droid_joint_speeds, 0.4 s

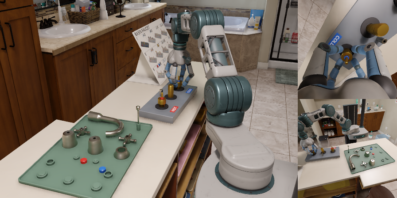R joints 61 -3 41 68 -1 72 -50, 395 -552 70, 0 1 -100, 99 -13 0, 41, tips 0 -30 157, 30 0 157, 0 30 157, -30 0 157. Torso joints 585. Base. Camera 83 696 589, 31 -85 -43, -94 -34 -1

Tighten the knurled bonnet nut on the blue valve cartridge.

[0.33, -0.46, 0.04, -0.07, 0.05, 0.03, -1.96, 0.75, 0.000, 0.000, 0.000, 0.000, 0.000, 0.000, 0.000, 0.000, 0.000, 0.000, 0.000, 0.000, -0.001, 0.000, 0.000, 0.000]
